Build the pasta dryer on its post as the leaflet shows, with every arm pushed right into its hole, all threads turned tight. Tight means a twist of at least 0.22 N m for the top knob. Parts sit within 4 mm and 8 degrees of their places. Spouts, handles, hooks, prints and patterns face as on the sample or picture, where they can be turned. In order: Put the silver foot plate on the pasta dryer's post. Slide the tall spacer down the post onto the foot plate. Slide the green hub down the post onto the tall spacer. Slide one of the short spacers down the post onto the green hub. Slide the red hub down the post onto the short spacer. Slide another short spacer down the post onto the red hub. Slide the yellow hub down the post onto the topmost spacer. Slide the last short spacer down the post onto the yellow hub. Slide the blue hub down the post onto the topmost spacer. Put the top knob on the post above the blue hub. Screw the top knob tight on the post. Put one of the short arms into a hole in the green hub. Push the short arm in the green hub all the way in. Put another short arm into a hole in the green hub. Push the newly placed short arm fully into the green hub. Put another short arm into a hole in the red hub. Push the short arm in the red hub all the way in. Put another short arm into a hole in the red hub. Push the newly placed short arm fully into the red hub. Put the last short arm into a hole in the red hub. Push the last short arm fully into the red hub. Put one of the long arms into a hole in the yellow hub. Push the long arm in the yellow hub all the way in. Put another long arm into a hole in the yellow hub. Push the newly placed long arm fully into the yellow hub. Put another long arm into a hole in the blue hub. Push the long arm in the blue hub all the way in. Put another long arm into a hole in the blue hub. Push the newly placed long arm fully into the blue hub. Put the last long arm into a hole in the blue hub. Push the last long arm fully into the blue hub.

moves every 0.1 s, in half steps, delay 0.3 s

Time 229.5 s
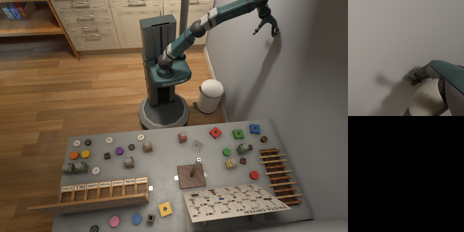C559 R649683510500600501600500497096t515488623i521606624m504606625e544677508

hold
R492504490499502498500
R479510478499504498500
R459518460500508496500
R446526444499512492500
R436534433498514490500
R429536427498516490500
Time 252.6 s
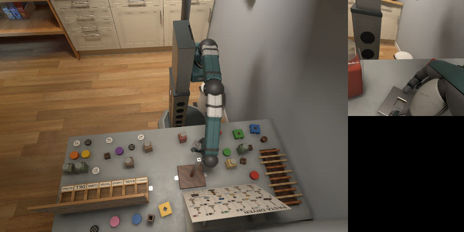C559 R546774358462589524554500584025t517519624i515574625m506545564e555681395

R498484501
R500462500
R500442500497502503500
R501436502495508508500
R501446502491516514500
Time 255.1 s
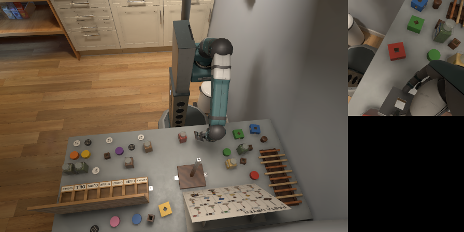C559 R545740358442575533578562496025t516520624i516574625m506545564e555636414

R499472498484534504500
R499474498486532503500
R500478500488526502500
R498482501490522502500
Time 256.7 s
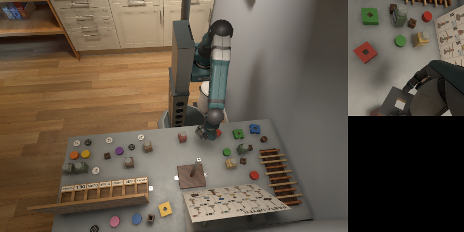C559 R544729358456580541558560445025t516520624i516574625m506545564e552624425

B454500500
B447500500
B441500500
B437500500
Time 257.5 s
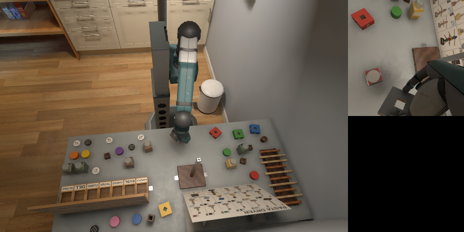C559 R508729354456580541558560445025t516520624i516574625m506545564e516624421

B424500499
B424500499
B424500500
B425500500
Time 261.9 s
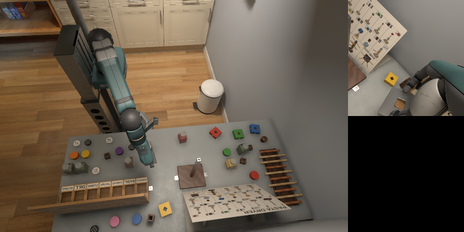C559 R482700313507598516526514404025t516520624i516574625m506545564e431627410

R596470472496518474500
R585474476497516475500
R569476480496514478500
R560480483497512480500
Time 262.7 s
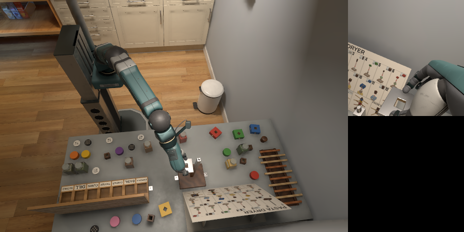C559 R519688302541591505505503400025t516519624i516574625m506545564e444643402

R498496501
hold
hold
R511498513500498500500
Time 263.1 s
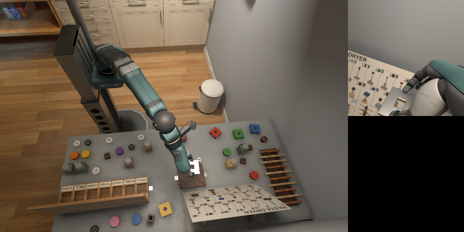C559 R523687300546589504503503400025t516519624i516574625m506545564e446646401

R523498527500496500500
R535500540501492502500
R538500543501492502500
R534502538503492501500
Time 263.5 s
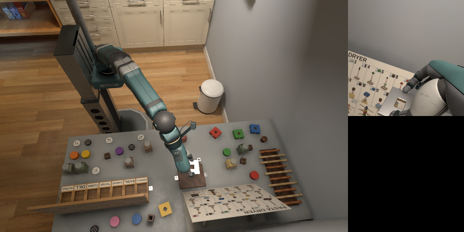C559 R524687301546589504503503400025t516519624i516574625m506545564e447646401

R524508529
R515516516
R505520507500498500500
R501524502
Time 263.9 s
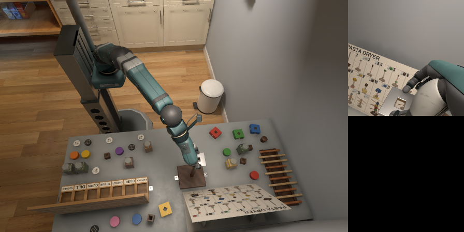C559 R531687309544589507508504400025t516519624i516574625m506545564e449643405

R501522502
hold
R498504501
hold
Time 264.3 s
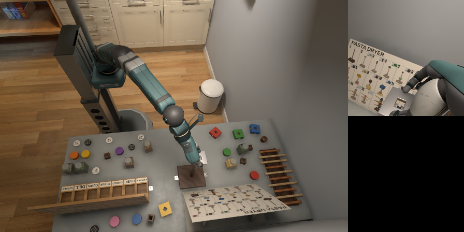C559 R533692311544589508510504401025t516519624i516574625m506545564e449643406

hold
hold
R500502500
R500506500
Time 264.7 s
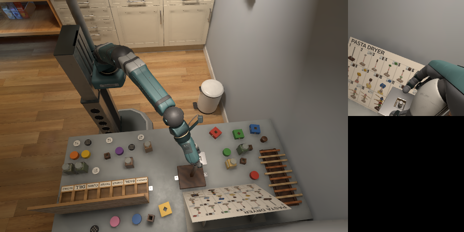C559 R533694311544589508510504401025t516519624i516574625m506545564e449643406

R500508500
R498508501
R498508501
R498508501
R498510501
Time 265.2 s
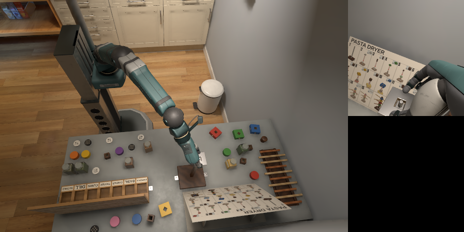C559 R533695311544589508510504401025t516519624i516574625m506545564e450643405

R498508501
R498504501
hold
hold
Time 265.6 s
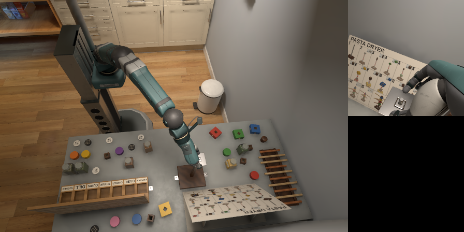C559 R532697311544589508510504401025t516520624i516574625m506545564e450643405

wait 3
R499498503
hold
hold
R499518503
R499540503
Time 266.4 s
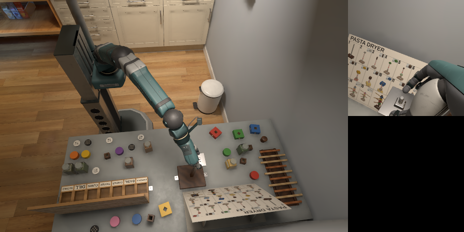C559 R532698311544589508510504401025t516520624i516574625m506545564e449643405

R501568502
R500582500
R498592501
R499594503
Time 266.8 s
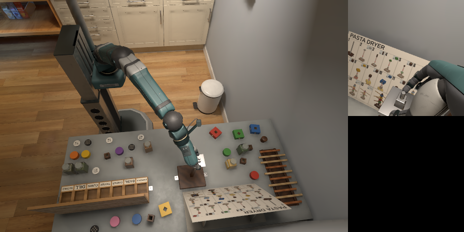C559 R532703311544589508510504401025t516520624i516575625m506545564e450644405

R498594501
R498594501
R499594503
R499596503
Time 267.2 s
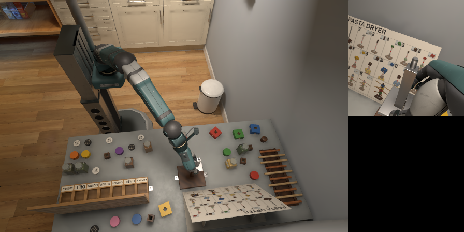C559 R532722311544589508510504401025t516520624i516575625m506545564e451649403

R499596503
R499594503
R499592503
R499588503
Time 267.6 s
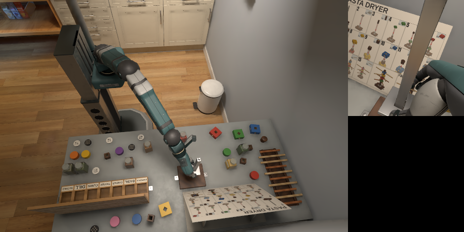C559 R532741311544589508510504401024t516520624i516575625m506545564e454657400

R498574501
R499558503
R499538503
R499524503
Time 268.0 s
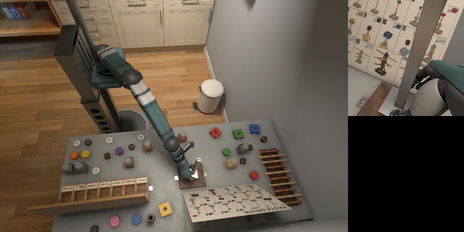C559 R532760311544589508510504401024t516521624i516575625m506545564e456668397

R499518503
R501516502
R500512500
hold
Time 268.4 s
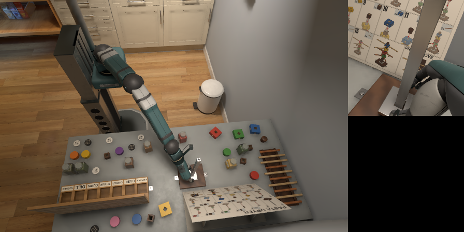C559 R532767311544589508510504401024t516521624i516575625m506545564e457675396

hold
hold
Rt501523494i502476494m500500499
Rt500516497i501483497m500499502
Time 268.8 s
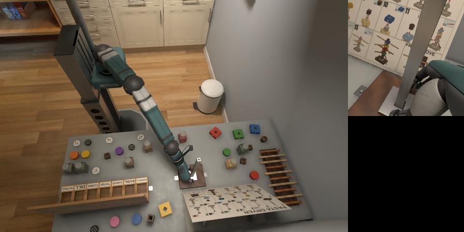C559 R532769311544589508510504401024t516520624i516575625m506545563e457677395

Rt499501500i500497500m500499507
Rt499492500i499506500
Rt499490500i499508500m500500506
Rt499490500i499510500m500500505
R501500502t500495500i500505500
Ri500501500
R498496501
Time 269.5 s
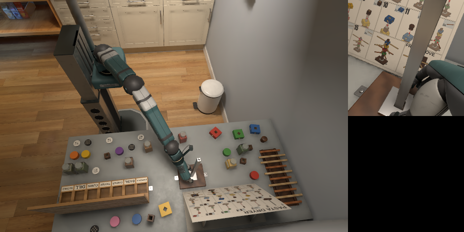C559 R532769311544589508510504401031t515515624i515579625m506544570e457677395

R491482499500502500500i500499500
R481464496
R466454494500504500500t500501500
R455452496500506500500
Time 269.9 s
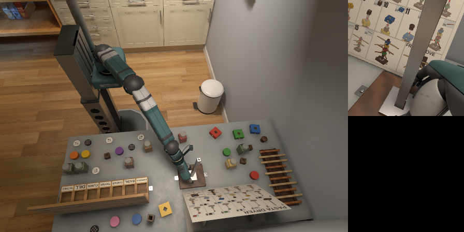C559 R532769311544589508510504401038t515510624i515584625m506544574e457676395

R455454511499502503500
R460456530496496506500
R473460558493486509500
R483464584489478511500
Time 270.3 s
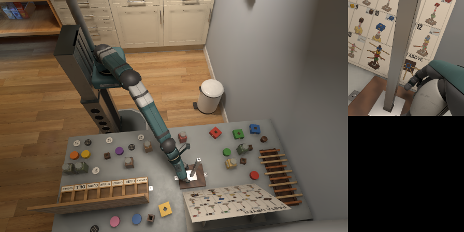C559 R526761310545589506507504400038t515511624i515583625m506544574e454667396

R489464601488474513500
R490462607488472513500
R492462608488470513500
R493462610488468513500
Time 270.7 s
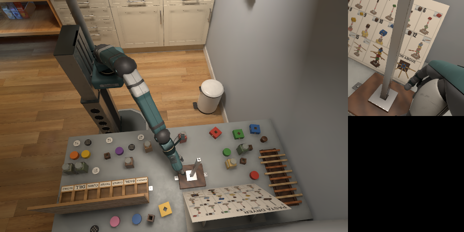C559 R520753321540592505515499401038t515511624i515583625m506544574e451650401

R494462612488468513500
R494462612486468514500
R491462611486466514500
R492462612486466514500
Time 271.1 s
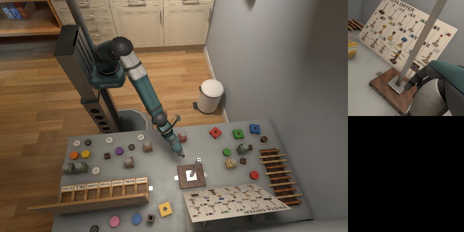C559 R517745342530595503535492407038t515511624i515583625m506544574e448634413

R494462612487466511500
R495464609487466511500
R495468598487468511500
R494472586488472509500
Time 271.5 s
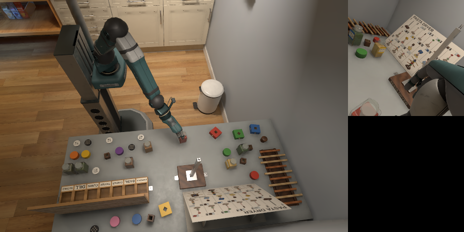C559 R514737364521598499556487418037t515511624i515583625m506544574e443622426

R497478570491478505500
R499484554493482505500
R501490532
hold
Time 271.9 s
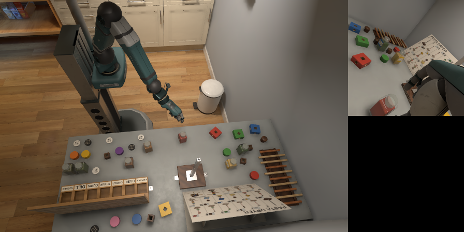C559 R511730384515599493573484434037t515511624i515583625m506544574e437614437

hold
hold
hold
hold
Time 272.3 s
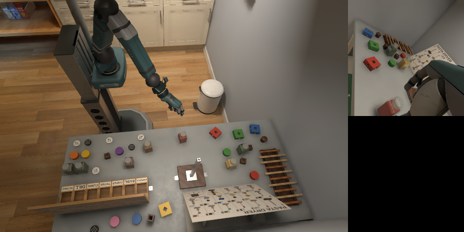C559 R511728391514599491579484441037t515511624i515583625m506544574e434612442

R502502499
hold
hold
hold
hold
